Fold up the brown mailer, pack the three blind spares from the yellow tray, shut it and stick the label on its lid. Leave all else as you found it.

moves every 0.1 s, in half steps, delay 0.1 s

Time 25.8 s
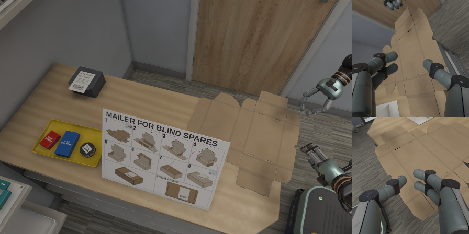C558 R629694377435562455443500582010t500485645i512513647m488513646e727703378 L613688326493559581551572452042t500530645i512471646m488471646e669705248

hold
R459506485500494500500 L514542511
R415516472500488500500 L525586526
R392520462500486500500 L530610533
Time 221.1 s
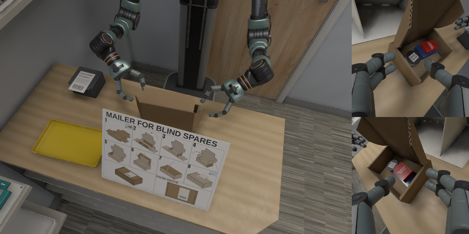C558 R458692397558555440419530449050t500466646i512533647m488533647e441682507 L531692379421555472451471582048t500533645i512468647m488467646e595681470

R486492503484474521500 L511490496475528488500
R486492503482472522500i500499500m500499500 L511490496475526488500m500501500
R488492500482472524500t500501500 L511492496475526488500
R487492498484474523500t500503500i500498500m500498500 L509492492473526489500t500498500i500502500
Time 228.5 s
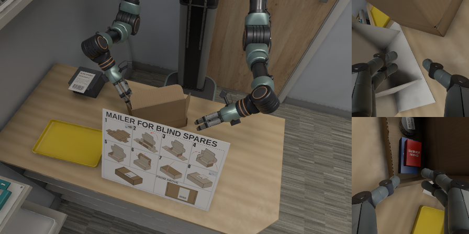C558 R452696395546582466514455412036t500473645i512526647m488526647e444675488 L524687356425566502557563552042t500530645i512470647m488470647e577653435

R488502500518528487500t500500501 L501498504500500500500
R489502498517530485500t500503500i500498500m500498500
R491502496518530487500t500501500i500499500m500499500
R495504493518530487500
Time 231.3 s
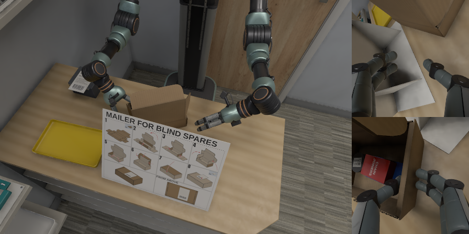C558 R451715384551579466416535458010t500486644i512514645m488514645e444670481 L524687356425566502557563553043t500531645i512470647m488470647e577653435

Rt500501500i500501500m500500501
Rt500511495i500494497m500493497
R500498502t500519491i500488494m500487494
R500496502t500520490i500486494m500486493
R499494504t500520490i500486495m500485493
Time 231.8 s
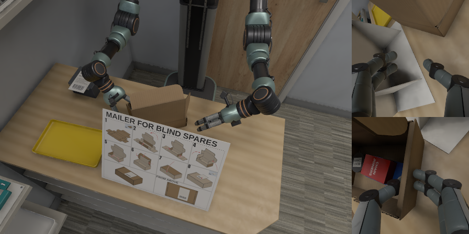C558 R451715384550579466416535458007t500488644i512512645m488512646e444670481 L524687356425566502557563553043t500531645i512470647m488470647e577653435

Rm500484493
hold
hold
hold
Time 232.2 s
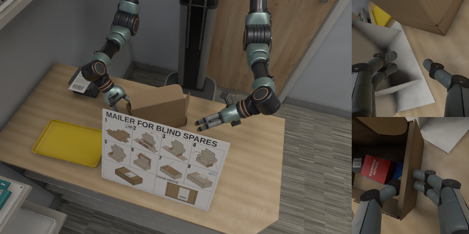C558 R450715384550580466416535458006t500488644i512512645m488512645e444670481 L524687356425566502557563553043t500531645i512470647m488470647e577653435

hold
hold
L501496504
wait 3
R517498513500514498500
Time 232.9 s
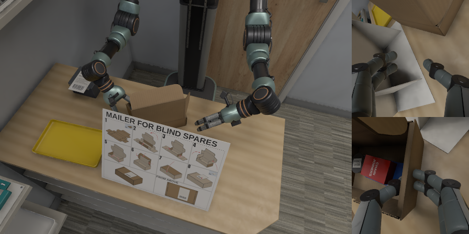C558 R450715384550579466416535458006t500488644i512512645m488512645e444670481 L524687356425566502557563553043t500531645i512470647m488470647e577653435

R535498526500530498500
R545498534500538500500 L501496506
R547496532500538500500
R546496528500536498500
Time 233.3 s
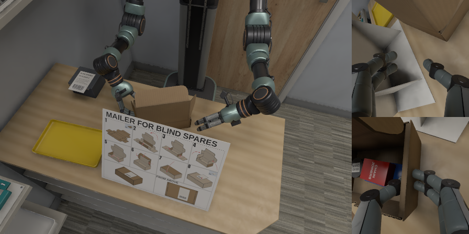C558 R458715390540579454408534480006t500489644i512511645m488512646e453680493 L524687357425566502557563553043t500531645i512470647m488470647e577653435

R546498526500534498500
R541498523500530498500
R534496520502524498500t500518490i500489495m500484493
R521496512500514498500t500517492i500490496m500485494
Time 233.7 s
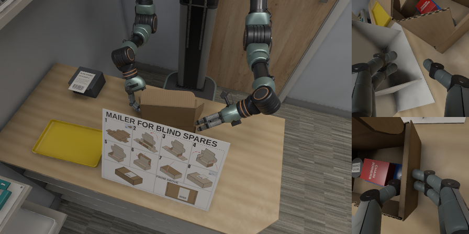C558 R466715394529579447406535500006t500488644i512511645m488512646e466685502 L524687356425566502557563553043t500531645i512470647m488470647e577653435

R507496507500506498500t500512495i500493498m500489496
Rt500504498i500498499m500496499
Rt500499500i500501500m500501500
Rt500498500i500502500m500502500
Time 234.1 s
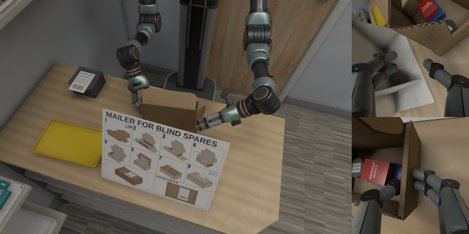C558 R467714394528579446407535503008t500487645i512512646m488513646e468685502 L524687356425566502557563553043t500531645i512470647m488470647e577653435

Rt500498500i500503500m500503500
R500498502t500497500i500503500m500503500
Ri500503500
Rt500497500i500503500
Rt500497500i500503500m500502500
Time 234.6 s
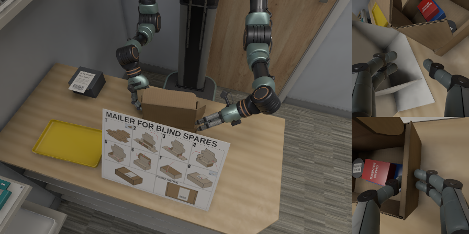C558 R467714394529579446407536503017t500483645i512516646m488517646e468685502 L524687356425566502557563553043t500531645i512470647m488470647e577653435

hold
R499494504t500495501i500505501m500504501
R499470506
R497446507498498502500t500495500i500505500m500505500
R490440502493490505500t500497500i500503500
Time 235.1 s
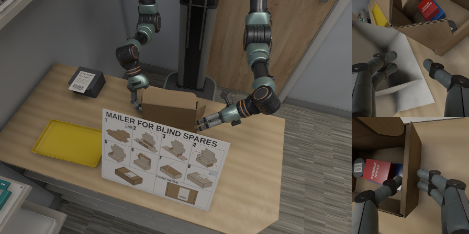C558 R467711395529579446407536503025t500478645i512521646m488521647e468685502 L524687356425566502557563553043t500531645i512470647m488470647e577653435

R482450499489480508500t500497500i500503500
R479466496486472511500
R480480491482468512500m500501500
R482488489480468514500
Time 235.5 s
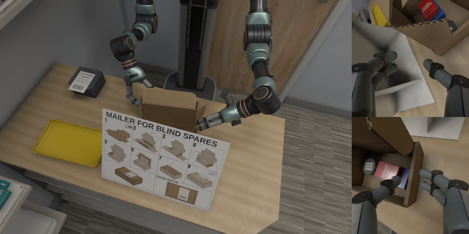C558 R464702394532576444405529485031t500475645i512524646m488524646e461684500 L524687356425566502557563553043t500531645i512470647m488470647e577653435

R482490491482468513500i500501500m500501500
R484490491482468513500
R482490491480468512500t500499500i500501500m500501500
R482492491480468512500
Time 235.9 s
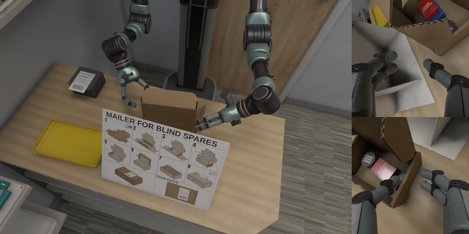C558 R460700392538572442410515460032t500475645i512524646m488525646e454683499 L524687356425566502557563553043t500531645i512470647m488470647e577653435

R482492489482468513500t500499500i500501500m500501500
R484492491482470513500
R486492490480468514500t500499500i500501500m500501500
R486490490480468514500
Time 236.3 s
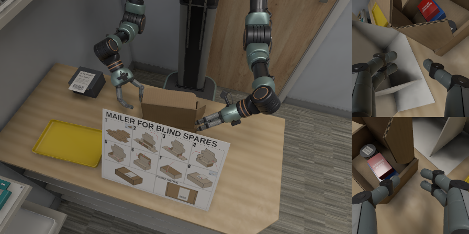C558 R457698389545568442421500439034t500474645i512525646m488525647e447681497 L524687356425566502557563553043t500531645i512470647m488470647e577653435

R486488488482468513500t500499500i500501500m500501500
R488490488482468512500
R490490488482468512500t500499500i500501500m500501500
R490488488482470513500
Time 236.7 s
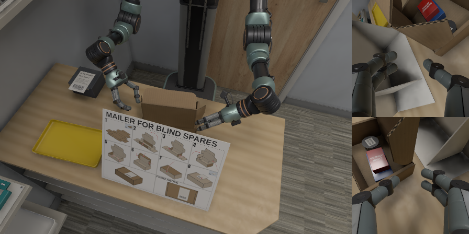C558 R454697386553565445439484423036t500473645i512526646m488526647e443677493 L524687356425566502557563553043t500531645i512470647m488470647e577653435

R490488488480470514500i500501500
R494490487480468514500
R495488487482468513500t500499500i500501500m500501500
R497486486482468513500
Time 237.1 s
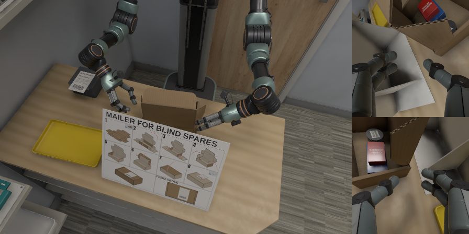C558 R452695383558563449460467414037t500472645i512527646m488527647e440673487 L524687356425566502557563553043t500531645i512470647m488470647e577653435

R497486486482468513500i500501500
R499486486482468513500
R503484483480468514500t500499500m500501500
R505484483480470514500
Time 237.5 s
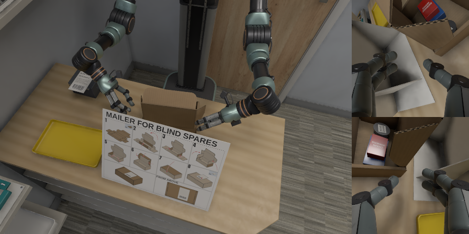C558 R452692380564563455485453413039t500471645i512528646m488527647e439667480 L524687356425566502557563553043t500531645i512470647m488470647e577653435

R505484485482470513500i500501500
R505484485482468513500
R505484483482468513500t500499500i500501500m500501500
R505484483482468513500
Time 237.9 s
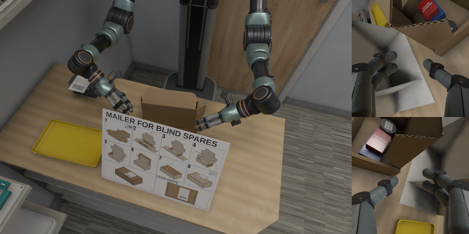C558 R453690376567563461507442419040t500470646i512528647m488528647e439662475 L524687356425566502557563553043t500531645i512470647m488470647e577653435

R507484484482470513500
R504488491489482508500
hold
hold
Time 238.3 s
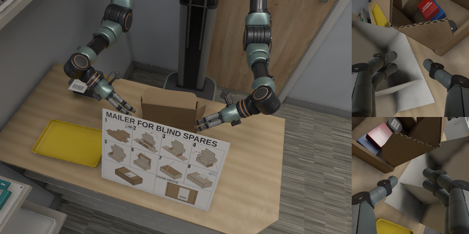C558 R454687373569565468527435429042t500470646i512529647m488529647e439654468 L524687356425566502557563553043t500531645i512470647m488470647e577653435

R501498504
R501498504
hold
R510498500500500498500t500501500i500499500m500499500 L498498509498496502500t500499500i500501500m500501500
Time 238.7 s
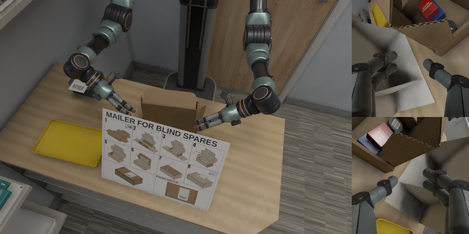C558 R454687373569565467527435429042t500470646i512529647m488529647e439655468 L524687356425566502557563553043t500531645i512470647m488470647e577653435

R526498497499498494500 L493500520499490506500
R538498497498496490500t500502500m500498500 L489502528499486508500t500498500i500502500m500502500
R544498496498496488500t500506499i500496499m500495499 L489500530499486508500t500494499i500506499m500505499
R538496497496498491500t500502500i500499500m500499500 L487498527499488508500t500498500i500502500m500502500
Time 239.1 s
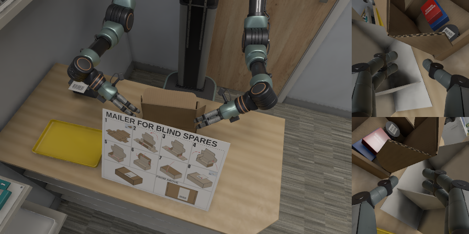C558 R461687371574560468525433430038t500472645i512527646m488527646e442654466 L522688361422563495549566557039t500528645i512472647m488472647e579663442

R521498502495500495500t500505499i500495499m500496499 L487498519499494508500t500494499i500505499m500505499
R511498504495500495500t500499500i500500501m500500501 L486500511499496508500t500501501i500499500m500500501
R509500504493500495500 L487500508499498508500
R511498504493500495500t500499501i500500501 L486498511499498508500i500499500m500499500
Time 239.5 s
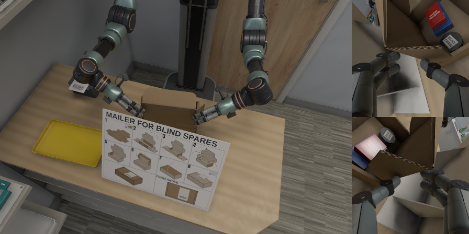C558 R464687371576556467523430432034t500474645i512525646m488525646e443656467 L520688363419559491543568559034t500525645i512475646m488474647e579666446

R511498506493498497500 L486498511499498506500
R511498506495498497500 L485500509499498506500
hold
Rt500501500
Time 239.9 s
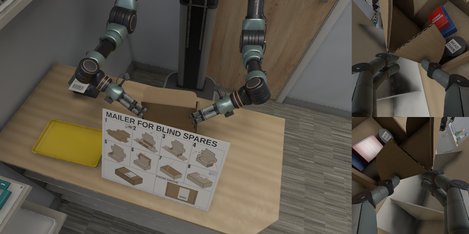C558 R466687372577554465522427435035t500473646i512525647m488526647e443658469 L518688364417555490540570559036t500527646i512474646m488474646e579668448

hold
hold
R505500507486492501500t500502500m500499500 L496500511485506507500t500498500i500501500m500501500
R507500515472484501500i500498499m500498499 L497502519472512511500t500494498i500504499m500504499
R506502521470482502500t500502500i500499500 L500504522469516510500t500490497i500507498m500507498
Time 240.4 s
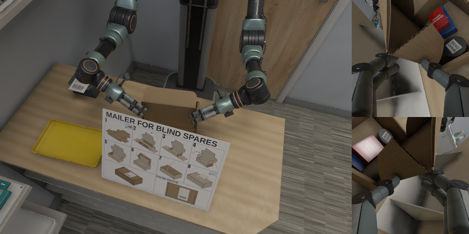C558 R466687372577553465524425438034t500474646i512525647m488526647e443659469 L518688365416554489540573556036t500527646i512474646m488474646e580669449

R506502523470482502500 L500502524471518509500m500506499
R507504525472482501500 L500502524471518509500t500490498i500508499m500506499
R507506525472482501500 L500504524471518507500t500493499i500506499m500502500
R506506523474482501500 L500504524473518507500t500498500i500503500m500498501
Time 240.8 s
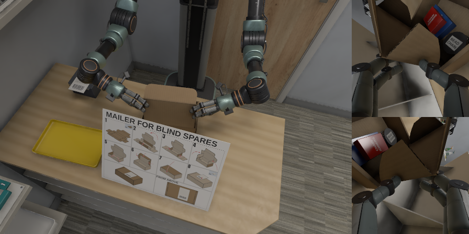C558 R467688377582546465532413462032t500475645i512525647m488524646e442664474 L518689370411545489540586531027t500523644i512475646m488481645e583674454

R506506523476484502500i500499499 L500504522477518506500
R506508521478484504500 L498506523478516504500
R506508521478484504500i500498499 L498508523478516502500t500499500i500503499m500497500
R506508521480484504500 L498508521476516502500t500501500i500502499
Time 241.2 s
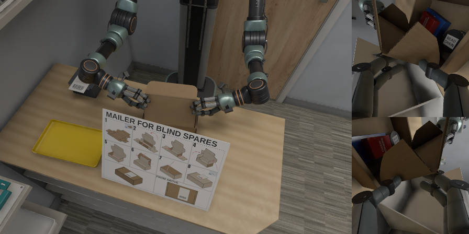C558 R467689381584543467537410479032t500476645i512525647m488524646e442666476 L519690373409541492540591514028t500523645i512475647m488479646e585675456

R506510521481484506500 L498510521478518502500i500501499m500497500
R508510519479484506500i500497499 L498510521478518502500t500501501
R508512519479484508500 L498512521478518500500t500498500i500503499m500501500
R508512519479484508500t500499500 L497514519478516500500t500497500i500504499
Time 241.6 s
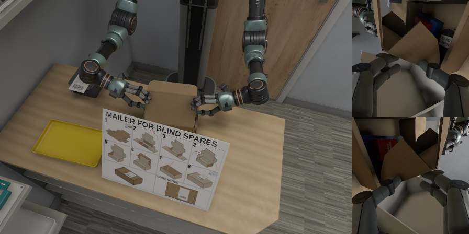C558 R468692385586542470543410499031t500475645i512525646m488524646e442667479 L519692377408540497540591492031t500524644i512475646m488476646e586676458

R507512517481486510500t500497500i500500499m500502500 L497512519479514498500m500502500
R504506511489494518500t500497500i500501500 L499506514483506487500t500499500i500502500m500500501
R499500508497504527500t500495500i500504500m500504500 L499500508487496474500t500504501i500498501m500496501
R495496507500512531500t500495501i500504501 L503496506490490467500t500506501i500496501m500494501
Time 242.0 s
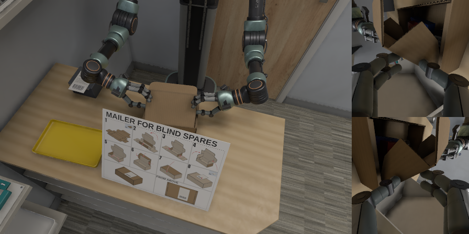C558 R469694387583548471553416511034t500473645i512525646m488525646e443670481 L520695380411546497546586478030t500523645i512475646m488477646e585678460

R493496507499512529500i500504501 L507496505490490467500t500506501i500496500m500494500
R495496505499508518500t500499500i500503501 L505498503494494481500
R498498502 Lt500502500
Rt500501499m500501500
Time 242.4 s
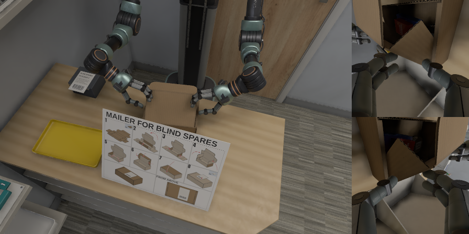C558 R467694388571561466567426507042t500469646i512529647m488528646e446673484 L521694380421561489562575477041t500529646i512470647m488471647e583679462

Rt500501500
hold
hold
R483484505506504497500 Li500501500
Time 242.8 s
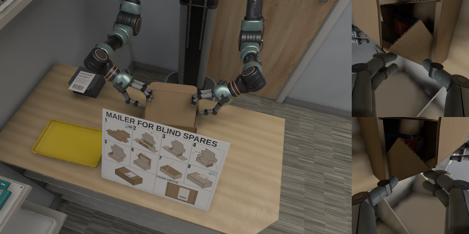C558 R467694388571561466567426507041t500470645i512529647m488529646e446673484 L521695380421561489562575477042t500530645i512470646m488471646e583679462

R467472508513510492500t500499500i500501499m500501500
R467472510518518488500 Li500502500
R481482510524522485500t500498500i500501500m500502500
R490486510527522483500
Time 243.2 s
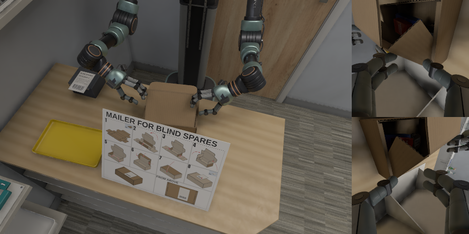C558 R461689389572560465561421489043t500469646i512530646m488529646e441672484 L521694380421561489562575477042t500530645i512470647m488471646e583679462

R493488507527522483500t500498500i500501500 Li500502500
R493488507527524483500t500499500
R493490507525524483500t500499500i500501500m500502500
R494490509525524483500t500499500 Li500503500
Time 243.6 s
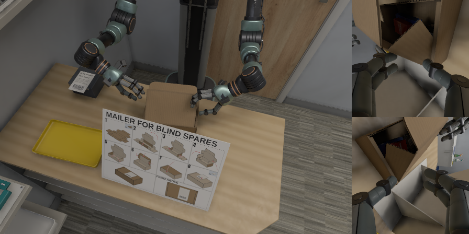C558 R460687390573558465548419467045t500468645i512531646m488531646e439671485 L521694380421561489562575477042t500530645i512470647m488471646e583679462

R494490509525524483500t500498500i500502500
R493488507527524483500
R493488507527524483500t500498500i500502500m500502500
R495490507527522483500
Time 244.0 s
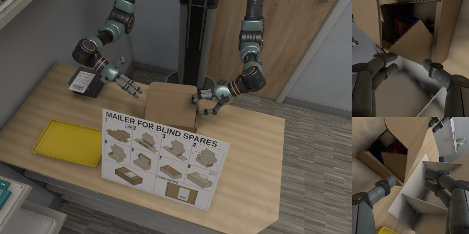C558 R458685392574556463530423444048t500466645i512533646m488532646e437672487 L521694380421561489561575477042t500530645i512470647m488471646e583679462

R495490507525522483500i500501500 Li500503499
R493488507525524483500t500499500i500501500
R494488509528524485500t500498500i500502500m500502500
R496490509527522483500
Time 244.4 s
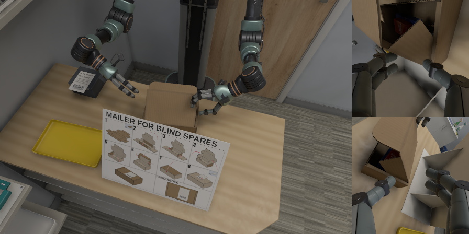C558 R457683393574555461507435424051t500465645i512534646m488534646e435673490 L521694380421561489562575477042t500530645i512471646m488471646e583679462

R498490509527522483500t500498500i500502500m500502500 Li500504500
R499490506527522483500
R499490506527522483500t500498500i500502500m500502500
R499490508527522483500
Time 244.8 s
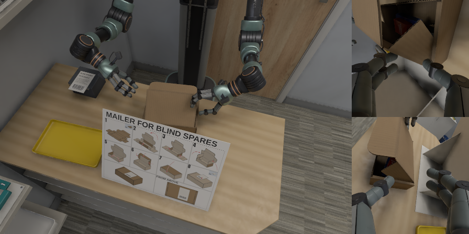C558 R456682394575553460489450414054t500463645i512535646m488535646e434673491 L521694380421561489561575477041t500530645i512471647m488471646e583679462

R501490508529522482500t500498500i500502500m500502500
R505490507529520482500i500502500
R513492506529518480500t500497500i500503500m500503500
R527496503529512480500
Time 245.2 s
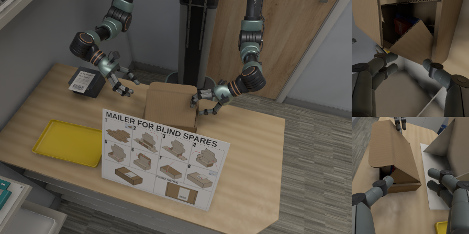C558 R457680395575552459470472409058t500462645i512537646m488537646e434673492 L521694380421561489561575477041t500530645i512471647m488471646e583679462

R545500502529504478500t500496500i500504500m500504500 Li500504499
R567504498526494477500i500504500m500504500
R587510496526488475500t500496500i500504500m500504500
R597512494525484473500t500496500i500504500m500504500
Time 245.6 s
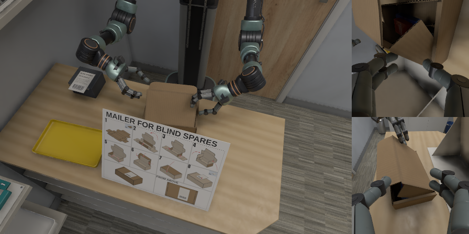C558 R471681395585545472468500405067t500457645i512542646m488542646e442673486 L521694380421561489562575477041t500530645i512471647m488471646e583679462

R591512495522484476500t500499500i500501500m500501500 Li500503499
R571512499514488485500
R547514503503492495500t500504500i500496500m500496500
R525514505494496501500t500506500i500495500m500495500
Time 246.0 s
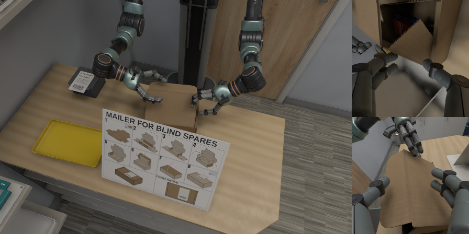C558 R486684394592537484478513403068t500457645i512542646m488542646e451672481 L521695380421561489562575477041t500530645i512471646m488471646e583679462

R507512507491498506500t500503500i500497500m500497500
R499506504493500505500t500507499i500494500m500494500
Rt500499500i500500501m500500501
R500498502i500501500m500501500 Li500503500
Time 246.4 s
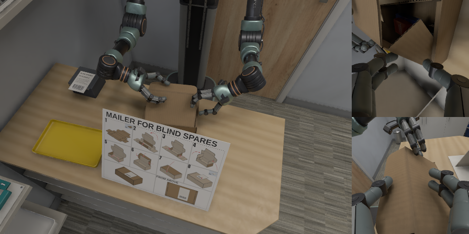C558 R487686395591539483478509403058t500462645i512538646m488538646e453673482 L521694380421561489562575477041t500530645i512471646m488471646e583679462

hold
R500498502498500500500t500501500i500499500m500499500
R501504504489500508500t500506500i500495500m500495500
R501512506479500516500t500503500i500497500m500497500
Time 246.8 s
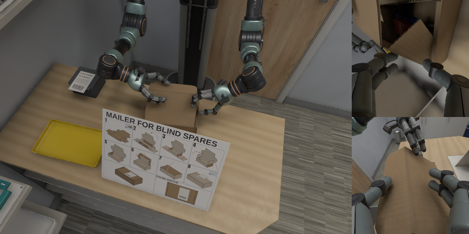C558 R487687395590540482478505403059t500461645i512538647m488538647e453674482 L521694380421561489562575477041t500530645i512471647m488471646e583679462

R503514506473498517500t500505500i500496500m500496500
R503514506475500517500t500511498i500491499m500491499 L501498504498500500500
R501510504478502514500t500518497i500487498m500487498 L500498502496500501500i500499500
R501508504480502512500t500516497i500487498m500487498 L500498502i500499500
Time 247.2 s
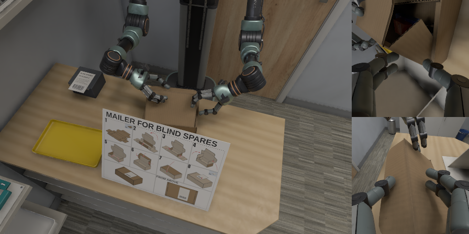C558 R488689395584547474478485404042t500470644i512529646m488530646e456677487 L521695380421560488561575476040t500530645i512473646m488471646e583679463

R500508502481500510500t500497501i500503501m500502501 L501500504496500499500i500499500
R500508502483500509500t500494502i500505502m500501501 L499500504496500501500
R500508502483502509500t500493502i500506501 L499500504496500501500i500499500
R502506502483504509500t500499501i500499500 L501502504496500501500
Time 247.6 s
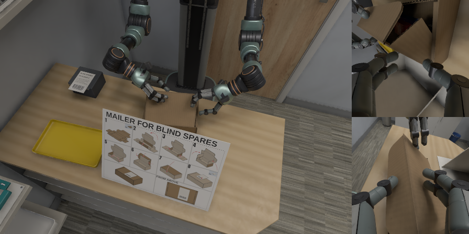C558 R488691395581549467479471407044t500468646i512529647m488530647e457679491 L521695380421560487561575474041t500530645i512472647m488471646e583680464

R502508502483504509500t500505499i500496499m500497499 L501502504494500501500
R502508502481502508500t500508498i500494499m500495499 L501500504494500501500
R503508504481502508500i500496499 L501500504494500501500
R501508504481504508500i500497499m500495499 L501502506494500501500
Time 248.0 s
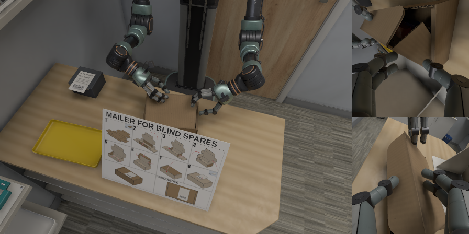C558 R488693395577549459480458412037t500473645i512525646m488529646e460682495 L521695381421559484561574471041t500530645i512471647m488471646e584681466

R501508504481504508500t500504500i500498500 L501502506494500499500
R501508504481502508500 L501504506492500499500
R501512506483502507500 L499506508486500503500
R502516510485502505500t500504499i500498500m500495499 L500510512480500504500
